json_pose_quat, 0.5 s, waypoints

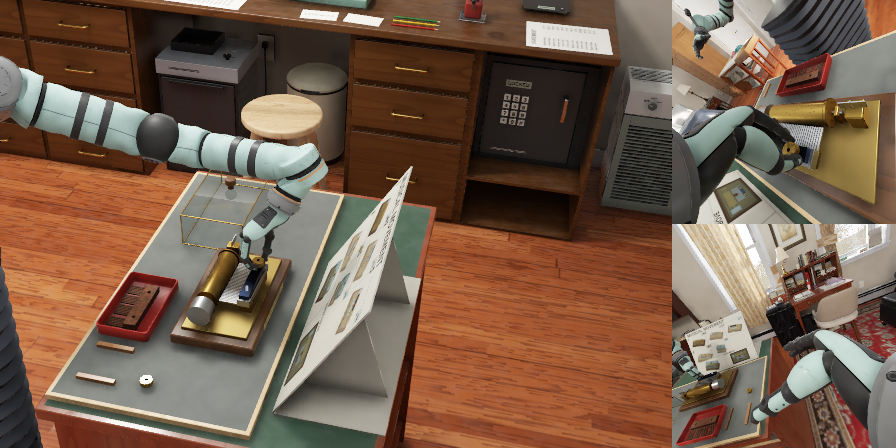R 412 -136 1079, -5 91 -41, 99 0 -10, 81, tips 13 -10 103, 18 89 104, 3 90 105. L 489 464 900, 0 0 -100, 24 97 0, 16, tips 13 -24 105, 19 -52 106, 3 -52 105. Base. Camera 1328 -485 1894, -46 67 -58, 80 59 4
{"right": {"position": [0.412, -0.136, 1.079], "rotation": [0.413, -0.612, -0.576, -0.351], "gripper": 0.081, "thumb": [0.013, -0.010, 0.103], "index": [0.018, 0.089, 0.104], "middle": [0.003, 0.090, 0.105]}, "left": {"position": [0.489, 0.464, 0.900], "rotation": [0.002, 0.120, 0.993, 0.000], "gripper": 0.016, "thumb": [0.013, -0.024, 0.105], "index": [0.019, -0.052, 0.106], "middle": [0.003, -0.052, 0.105]}, "base": [0.000, 0.000, 0.000]}

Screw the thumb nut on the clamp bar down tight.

{"right": {"position": [0.411, -0.136, 1.079]}, "left": {"position": [0.489, 0.463, 0.903], "rotation": [0.003, -0.346, 0.938, 0.002], "gripper": 0.024, "thumb": [0.013, -0.019, 0.104], "index": [0.019, -0.058, 0.106], "middle": [0.003, -0.057, 0.105]}}
